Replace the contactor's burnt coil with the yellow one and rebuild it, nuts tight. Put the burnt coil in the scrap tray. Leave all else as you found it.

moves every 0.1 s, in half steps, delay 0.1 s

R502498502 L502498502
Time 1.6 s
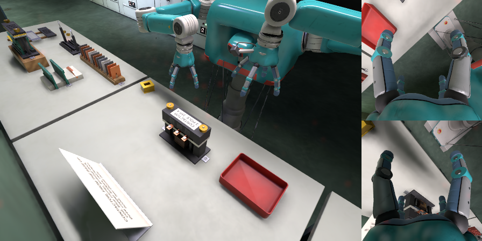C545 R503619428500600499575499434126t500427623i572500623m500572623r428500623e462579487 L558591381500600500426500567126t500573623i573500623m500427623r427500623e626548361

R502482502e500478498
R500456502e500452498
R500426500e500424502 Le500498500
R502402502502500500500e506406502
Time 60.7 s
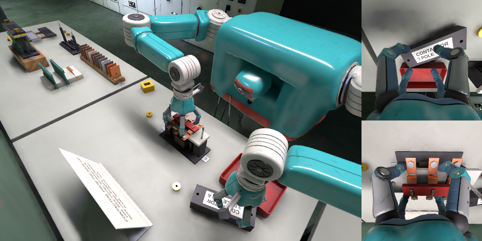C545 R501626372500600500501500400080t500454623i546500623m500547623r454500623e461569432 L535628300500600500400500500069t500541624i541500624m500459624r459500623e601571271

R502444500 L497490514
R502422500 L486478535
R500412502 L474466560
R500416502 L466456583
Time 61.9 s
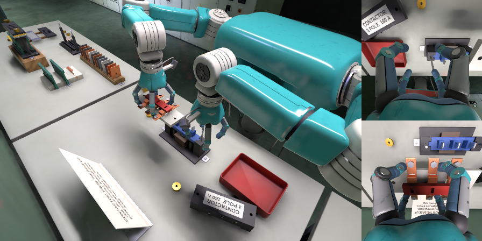C545 R473608373500600500501500400080t500454623i546500623m500547623r454500623e458562443 L513608348500600500400500500071t500542624i542500623m500458623r458500623e559561297

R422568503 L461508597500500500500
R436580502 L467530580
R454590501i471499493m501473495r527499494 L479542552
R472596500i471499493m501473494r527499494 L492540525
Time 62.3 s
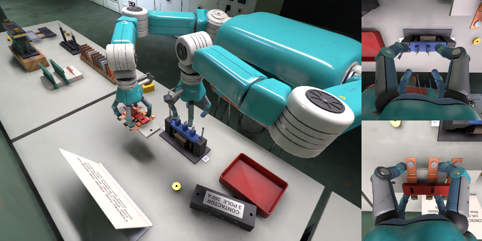C545 R456625373500600501501501400080t500454623i546500623m500547623r454500623e457572445 L505612368501600500400501500071t500542624i542500623m500458623r458500623e549563312

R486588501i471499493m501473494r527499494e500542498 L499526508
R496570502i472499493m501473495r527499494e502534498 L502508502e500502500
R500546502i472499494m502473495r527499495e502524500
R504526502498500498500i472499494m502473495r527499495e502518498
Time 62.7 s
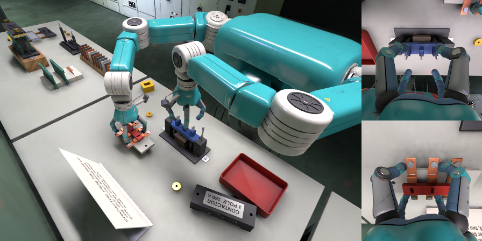C545 R453643373500600501501501400080t500454623i546500623m500547623r454500623e458580445 L504617369500600500400500500071t500542624i542500623m500458623r458500623e549564312

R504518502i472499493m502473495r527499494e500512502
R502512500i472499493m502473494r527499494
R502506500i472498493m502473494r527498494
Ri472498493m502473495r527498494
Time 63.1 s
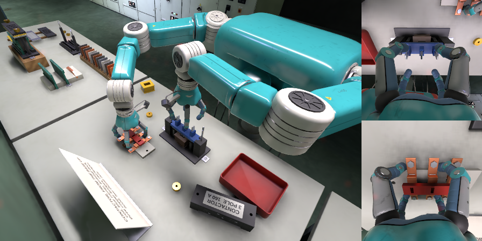C545 R453648373500600500501500400080t500454623i546500623m500547623r454500623e458582444 L504617369500600500400500500071t500542624i542500623m500458623r458500623e549564312

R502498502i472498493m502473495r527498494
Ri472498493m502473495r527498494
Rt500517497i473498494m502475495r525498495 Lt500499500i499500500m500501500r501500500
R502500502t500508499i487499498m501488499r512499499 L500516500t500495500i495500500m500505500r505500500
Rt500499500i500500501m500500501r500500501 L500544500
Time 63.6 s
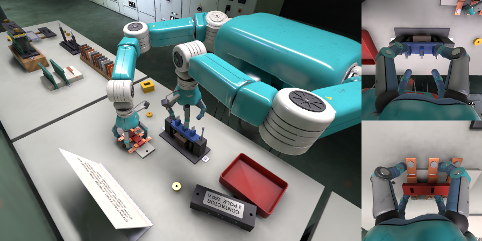C545 R453648373500600500501500400080t500453623i546500623m500547623r454500623e458582445 L504619369500600500400500500069t500541624i541500624m500459624r459500623e549565312

Rt500498500i502500500m500501500r499500500 L502560502t500494500i495500500m500505500r505500500
Rt500498500i502500500m500502500r498500500 L502562502t500494500i494500500m500506500r505500500
Rt500497500i503500500m500503500r497500500 L500550500t500494500i494500500m500506500r505500500
R502498502t500498500i502500500 L500534500t500494500i494500500m500506500r505500500
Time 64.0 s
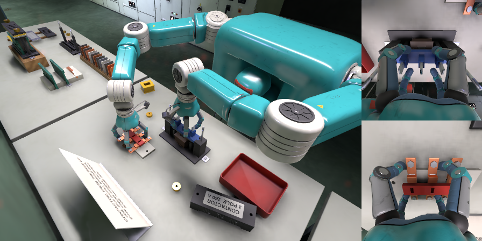C545 R453648373500600500501500400086t500450623i549500623m500549623r451500623e458582445 L504632369500600500400500500055t500533624i535500624m500465624r465500623e548572312

R502488502 L502516502t500494500i494500500m500506500r505500500
R500472502m500502500r498500500 Lt500494500i494500500m500506500r505500500
R500452500m500501500 L502498502t500499500i494500500m500503500r505500500
R502438502m500499500 Lt500495498i495500498m500506498r505500499
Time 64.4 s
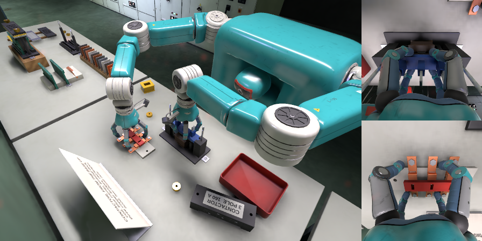C545 R453643373500600500501500400089t500449623i550500623m500552623r449500623e457580445 L504634369500600500400500500046t500529624i530500624m500469624r469500624e548574312

R502442502m500499500 Lt500490496i487500495m500514495r512500496
R502458500 Lt500484494i481500492m500521492r519500493
R500476500 Lt500484494i480500492m500521492r520500492
Lt500485494
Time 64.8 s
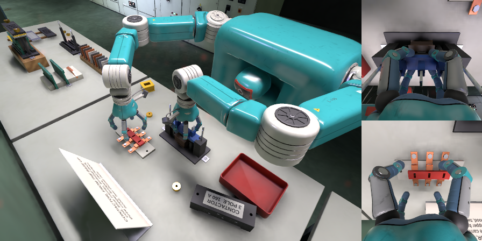C545 R453634373500600500501500400089t500449623i550500623m500551623r449500623e457576445 L504634369500600500400500500043t500527623i528500623m500471623r471500623e548574312

Lm500520492
hold
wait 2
R504496530500498500500 L502470502
R508496564500494500500 L502440502
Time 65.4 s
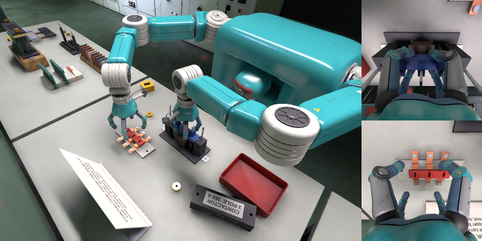C545 R453634375500600500501500400088t500449623i550500623m500551623r449500623e457575447 L504632369500600500400500500042t500527623i528500623m500471623r471500623e548573312

R511496599500488500500 L500406502
R512496621500482500500e502478614 L502384500e502466500
R511496630500476500500 L501376488e510436497
R513496629500474500500 L502382474e517424491
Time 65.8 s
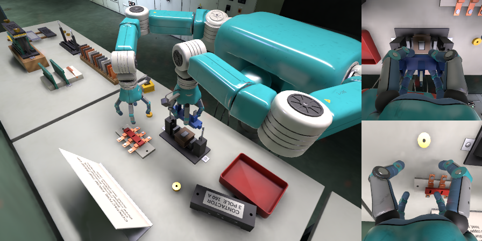C545 R455634399500600500514500401088t500449623i550500623m500551623r449500623e457572471 L504610368500600500400500500042t500527623i528500623m500471623r471500623e549562312

R515498633502474498500 L501390450e525436480
R513494631500472498500 L501402430e532452468
R511494630500474500500 L500422408e539458459
R511494628500476500500 L499440396e547458455
